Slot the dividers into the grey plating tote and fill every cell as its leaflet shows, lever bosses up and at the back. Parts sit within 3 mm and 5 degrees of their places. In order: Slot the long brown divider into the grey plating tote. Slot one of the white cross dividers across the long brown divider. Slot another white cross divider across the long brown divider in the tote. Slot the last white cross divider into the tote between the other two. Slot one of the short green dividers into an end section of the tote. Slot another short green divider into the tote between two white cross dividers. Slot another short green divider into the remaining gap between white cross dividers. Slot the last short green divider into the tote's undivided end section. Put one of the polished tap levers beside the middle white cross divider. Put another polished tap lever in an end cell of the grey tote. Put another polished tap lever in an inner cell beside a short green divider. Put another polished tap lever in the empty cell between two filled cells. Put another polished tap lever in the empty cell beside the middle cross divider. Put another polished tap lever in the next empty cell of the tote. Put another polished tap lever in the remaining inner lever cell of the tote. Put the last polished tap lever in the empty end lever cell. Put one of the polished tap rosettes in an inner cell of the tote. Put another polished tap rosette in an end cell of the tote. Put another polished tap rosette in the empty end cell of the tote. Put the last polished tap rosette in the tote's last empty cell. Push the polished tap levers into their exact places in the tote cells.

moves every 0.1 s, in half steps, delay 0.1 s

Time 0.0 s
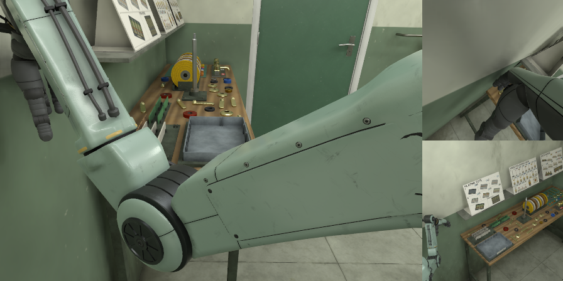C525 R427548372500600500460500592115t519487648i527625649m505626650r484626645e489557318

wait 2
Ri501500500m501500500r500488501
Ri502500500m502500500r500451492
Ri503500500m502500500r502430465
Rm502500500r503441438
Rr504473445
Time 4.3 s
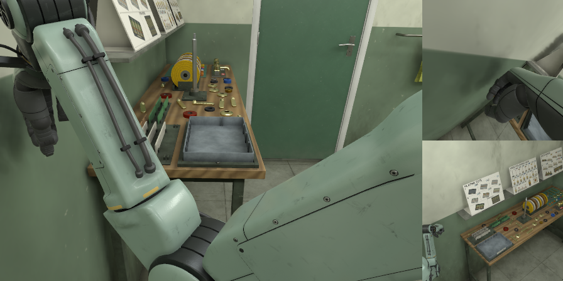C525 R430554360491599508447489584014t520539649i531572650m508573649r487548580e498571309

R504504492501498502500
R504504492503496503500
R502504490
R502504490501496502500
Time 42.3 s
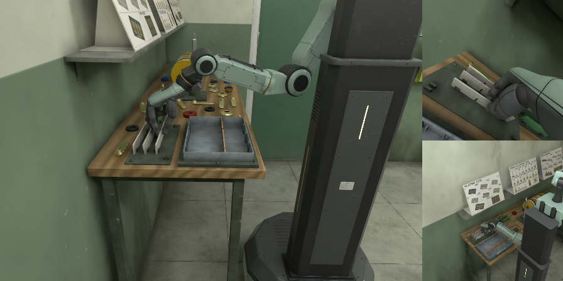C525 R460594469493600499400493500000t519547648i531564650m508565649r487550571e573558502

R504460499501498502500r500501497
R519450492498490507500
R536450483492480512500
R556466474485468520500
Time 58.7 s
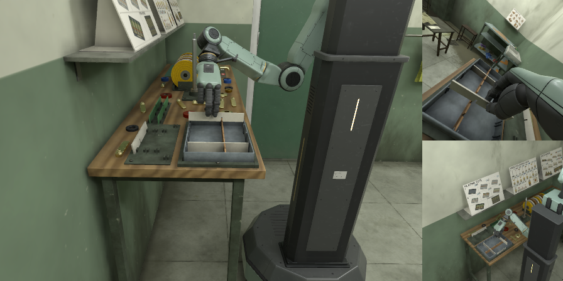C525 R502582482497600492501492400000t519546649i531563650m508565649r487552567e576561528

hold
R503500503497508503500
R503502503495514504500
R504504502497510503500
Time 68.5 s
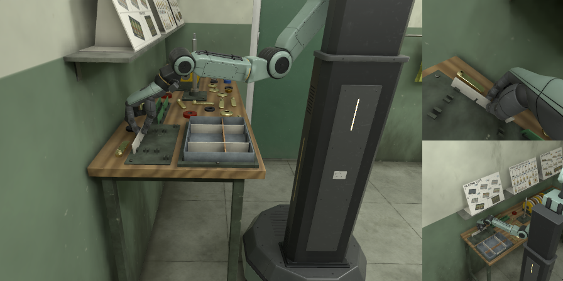C525 R443594469493600500400493500000t520547648i532564650m509565649r487550571e556545508

R511452501497496500500r500501497
R531446500491486502500
R554456502484472506500
R574474504478462508500
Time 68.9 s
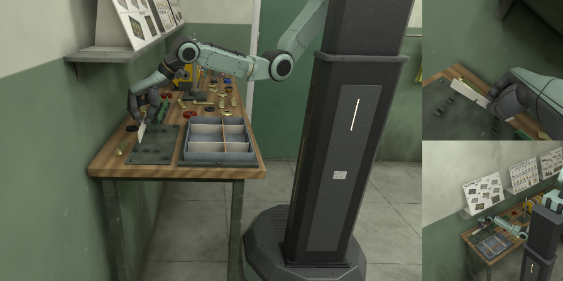C525 R447584468491599495401491492000t520547648i532564650m509565649r487551568e559547509

R583488503474456509500
R585492502472454510500
R584492500472452510500
R584492500475450508500
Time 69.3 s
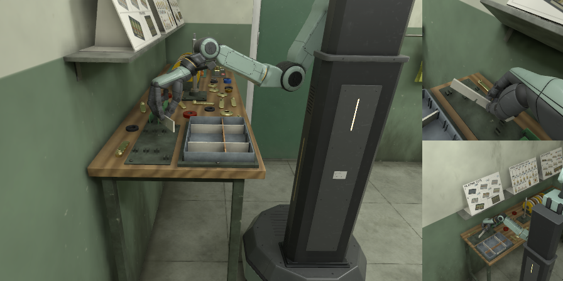C525 R465580468488596473409478464000t520547648i532564650m509565649r487551568e574559521

R584494500478448508500
R581496497486444509500
R577500495495442509500
R567502493503442510500
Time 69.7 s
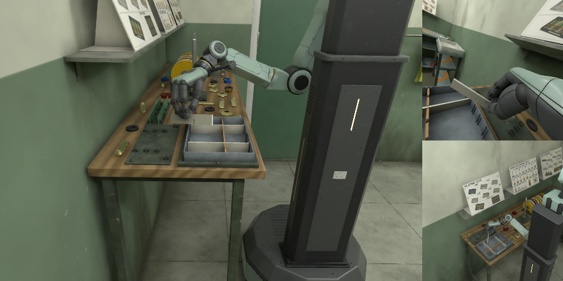C525 R484579467494591459432466435000t520547648i532564650m509565649r487551568e584564528

R558504491513444510500
R546506490522446510500
R539508491527450511500
R532508489529456512500
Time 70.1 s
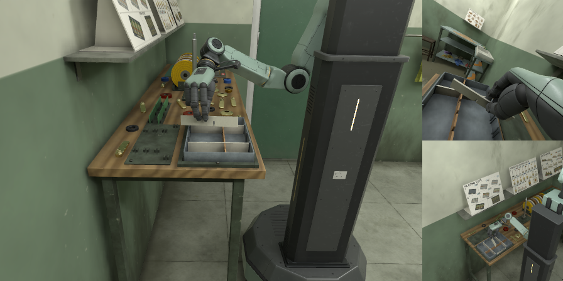C525 R495580465500594467463470412000t520547648i532564650m509565649r487551568e581563528

R525506489527462511500
R520508493523468509500
R516506494518476506500
R512504495512484505500
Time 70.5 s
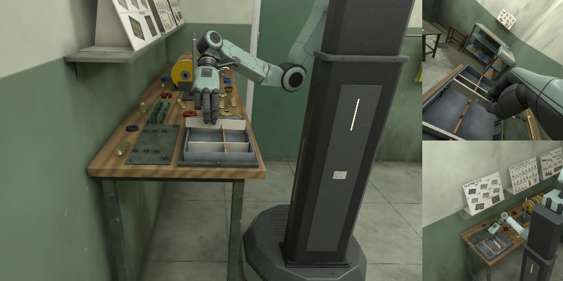C525 R501582464498599488495488401000t520547648i532564650m509565649r487551568e576560523

R506500498508492504500
R504500499503496500500
Rt502519493i497489496r500501499
hold
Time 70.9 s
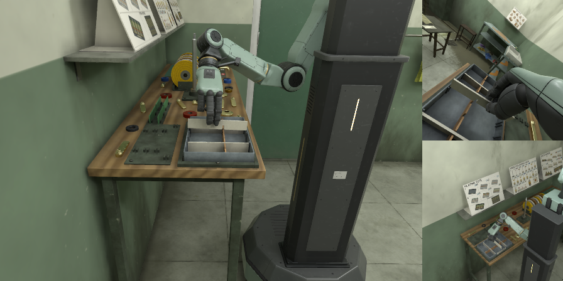C525 R502583464497600493501493400000t520547648i532564650m509565649r487551568e575560521

hold
R498500504494506500500
R498502507490510498500
R500504506492506499500
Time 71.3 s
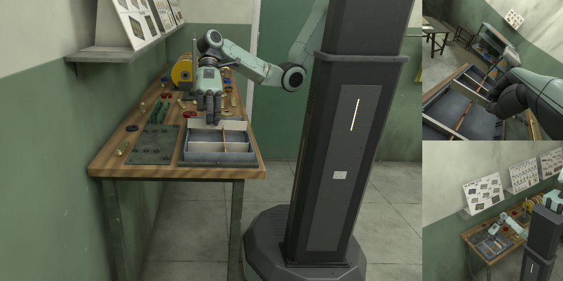C525 R502583464497599490498490401000t520546648i531563650m509565649r487552567e575560522

R501508502497502503500
R502510499
R502510499501500504500
R506508500
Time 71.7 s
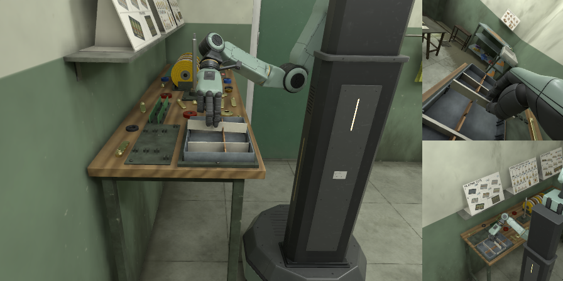C525 R502584464496599488496488401000t520546648i531563650m509565649r487552567e578561523

R508506501
R504506502500500497500
R500508500499500493500
R496510498499500493500
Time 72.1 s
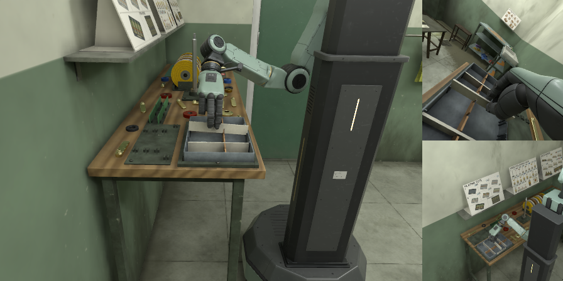C525 R503586465496599488496488401000t520546648i531563650m509565649r487552567e579562524

R496510501500500494500
hold
R500500500499500498500
Rt503520493i496489495m499493497
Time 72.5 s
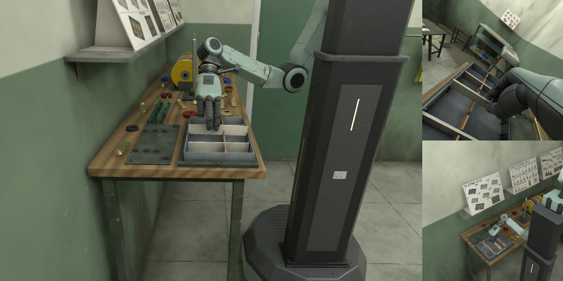C525 R503588465500599488496488401000t520546648i531563650m509565649r487552567e578561523

hold
hold
R500504500502500499500
R498508501500500497500
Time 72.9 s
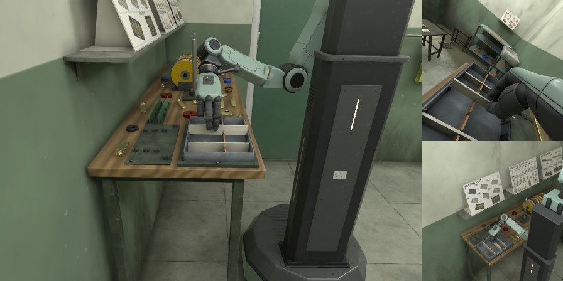C525 R503588464500599488496488401000t519547648i530564650m508565649r487552567e577561523

R497512500499500496500
R499512498500500497500
R500510500
R500512500
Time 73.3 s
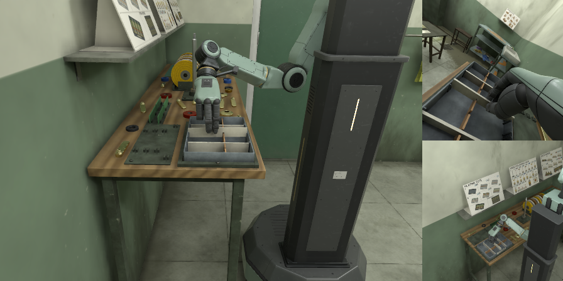C525 R502590464502599488496488401000t520547648i530564650m508565649r487552567e577561523

R500512500
R500512500
R500510500
R500510500
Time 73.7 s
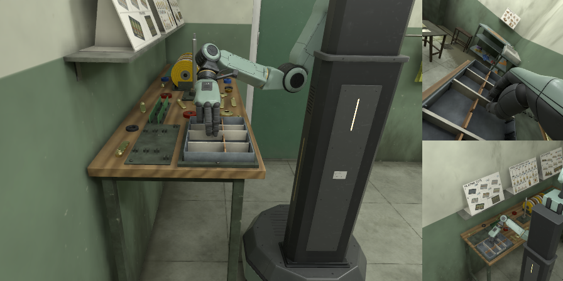C525 R502592464502599488496488401000t520547648i530564650m508565649r487552567e577561523

R500508500
R500506500
hold
hold
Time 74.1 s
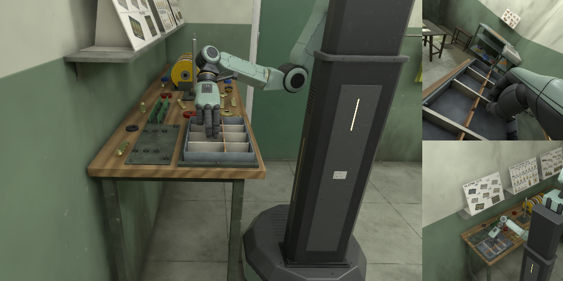C525 R502594464502599488496488401000t519547648i530564650m508565649r487552567e578561524

Rt503518493i499489496
Rt501509497i499495498m500496498
Rt499500500i499500500m500499500
Rt500499500i499501500m500501500
hold
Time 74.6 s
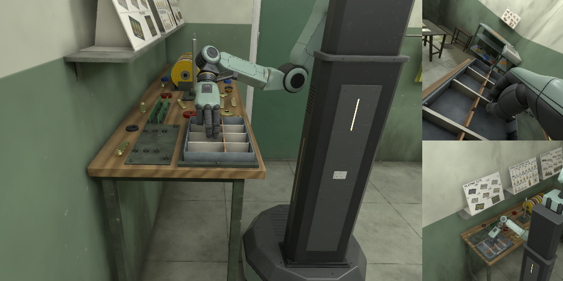C525 R502594464502599488496488401000t519546649i530564650m509565649r487552567e578561524

Rt500500499i500501500m500501500
Rt500499500i500502500m500502500
Rt500495500i500507500m500506500r500499501
Rt500494500m500506500r500498506
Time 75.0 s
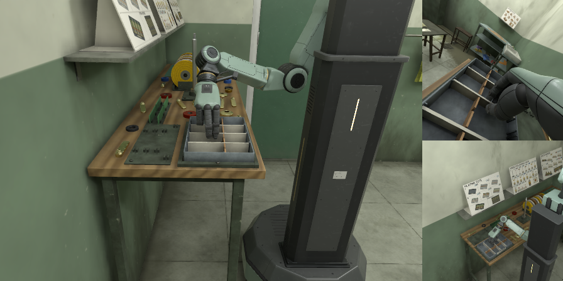C525 R502594464502599488496488401003t519544648i530566650m509567650r487552567e578561524

Rt500497500i501505500
Rr500499506
Rr500499506
Rr500499506
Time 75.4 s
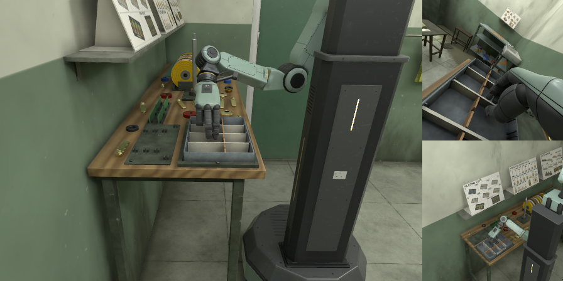C525 R502594464502599488496488401014t519540649i530573650m509573650r487550573e578561524

R500498500
hold
R500486503r500500501
R497468505500502500500
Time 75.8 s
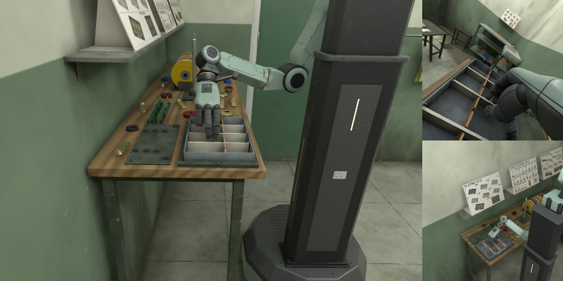C525 R502594464502599488496488401014t519540649i531573650m509573650r487549579e578561524

R484460521494510500500
R465466545487522500500
R443476572479534500500
R427484593472544500500
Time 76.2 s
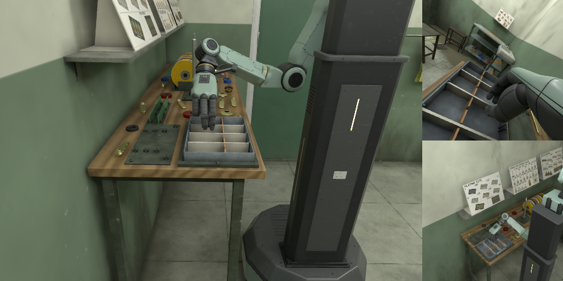C525 R498587469501599483487483402014t519540649i531573650m509573650r487549580e577561526

R419492602474552501500
R419496602479558500500
R418500598487566497500
R419504594499572493500
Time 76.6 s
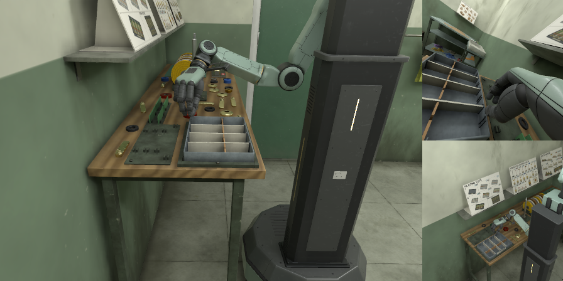C525 R481584490491594466453466419014t519540649i531573650m509573650r487549580e579562535

R426508583508572488500
R436510567515568487500
R443510556518564487500
R447508549520560486500
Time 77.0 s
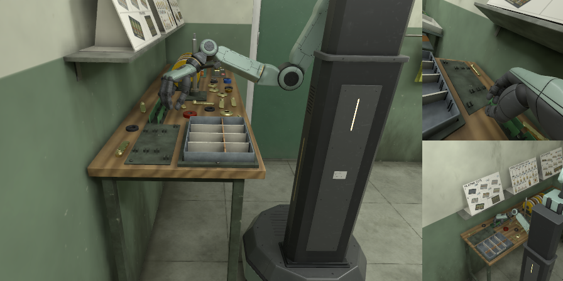C525 R464586509484596476415474453014t519540649i531573650m509573650r487549580e579563537

R454510544521556485500
R461510535520546486500
R469506526515534490500
R480502517510522494500
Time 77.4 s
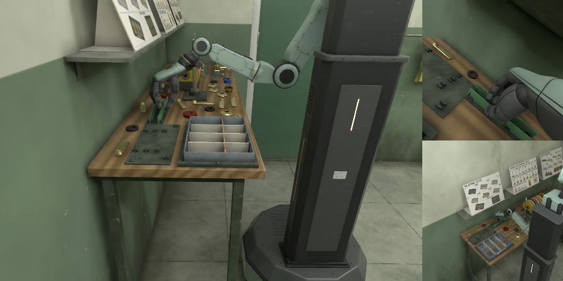C525 R455588520490599494401489489014t519540649i531573650m509573650r487549580e572559533

R489502509507514496500
hold
hold
R500510500
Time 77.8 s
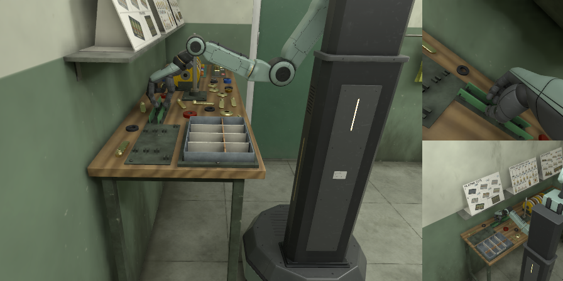C525 R452589523493600500400493500014t519540649i531573650m509573650r487549580e568557532

R501522502
R501524502
R501518502
R503514500
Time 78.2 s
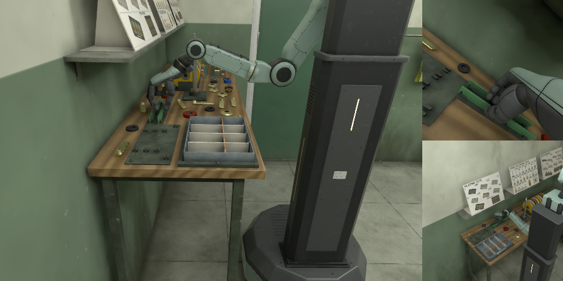C525 R452592523493600500400493500014t519540649i531573650m509573650r487549580e569558532

R501508502
R500506500
hold
hold
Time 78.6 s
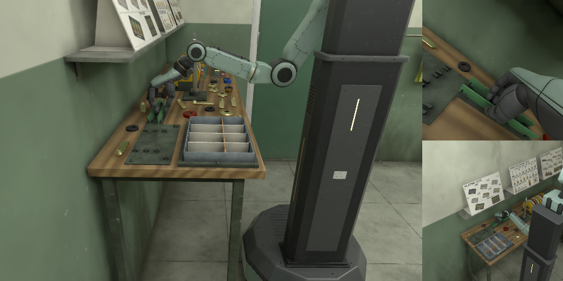C525 R452594523492600500400492500014t519540649i531573650m509573649r487549580e570558532

Rt500502500i500497500m500499501
Rt500505500i500494500m500496501
Ri500494499m500496500
Rt500505500i500493499m500494500
Rt500504500i500494500m500495500
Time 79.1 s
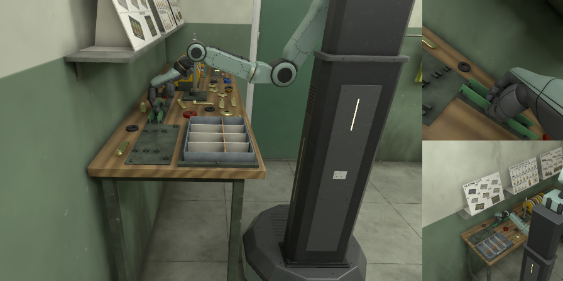C525 R452593523492600500400492500005t519544649i531568650m508569650r487549580e570558532

Rt501500500m500496500
Rt500504499i499498499m500499499
Rt501512496i499496497m499497498r500500497
Rt502520492i498493496m499494496r500500496
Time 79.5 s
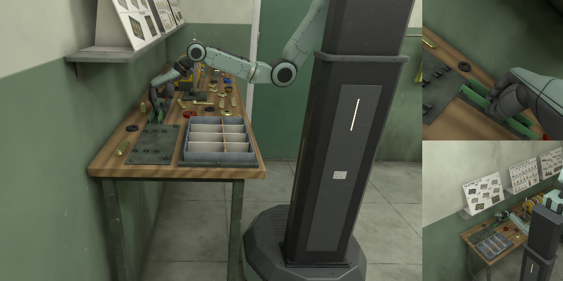C525 R452594523492600500400492500001t520544649i531564651m509565650r487549580e570558532

Rt502521492i498491496m499492496
Rt502519493r500500497
Ri498490496r500500497
Rr500500497
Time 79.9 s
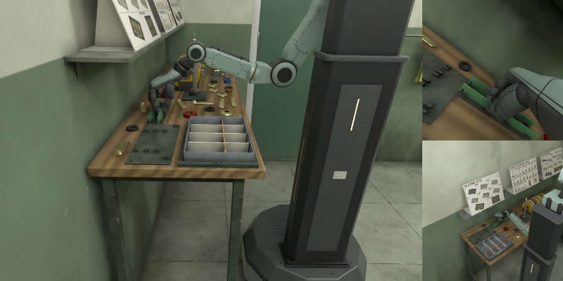C525 R452594523493600500400493500000t519547648i531565650m508565649r487549575e570558532

Rr500501497
Rr500501497
R500496500
R500478500r500501497
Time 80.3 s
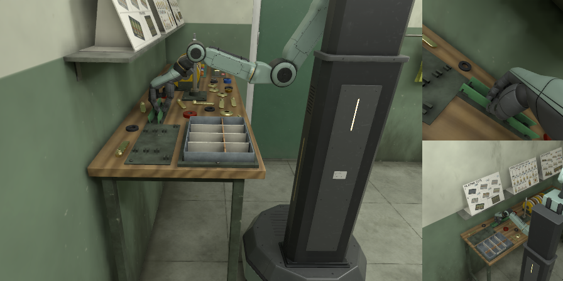C525 R452594523493600500400493500000t519547648i531564650m508565649r487550571e570558532

R503458497500498500500
R512440487496490501500
R527430473490482501500r500501498
R548428452484468500500
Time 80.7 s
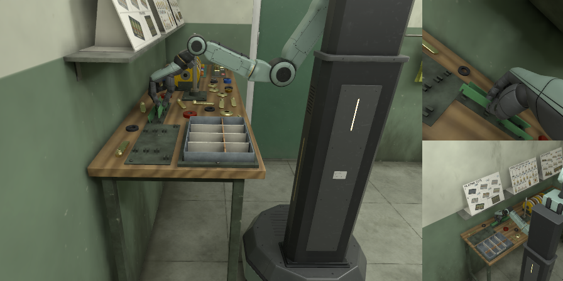C525 R452588522493600500400492499000t519547648i531564650m508565649r487550569e569558532

R565432435476452499500
R572436427473446499500
R569438424474446501500
R567448418477444501500
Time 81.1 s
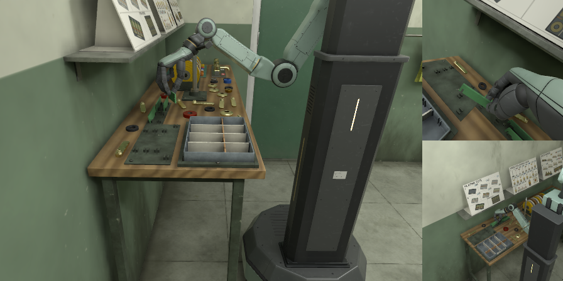C525 R463572510493599484404489472000t519547648i531564650m508565649r487551567e571559534

R565460409479442500500
R559476399486442502500
R554492390491440505500
R547512382499440508500
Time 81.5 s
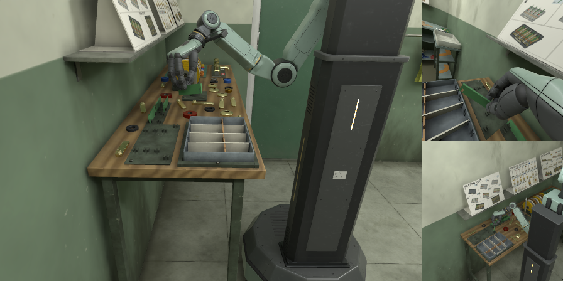C525 R480562488503595468427480434000t519547648i531564650m508565649r487551567e570558532

R539532378506444510500
R531550378513448512500
R524560383517452514500
R519560392516458516500
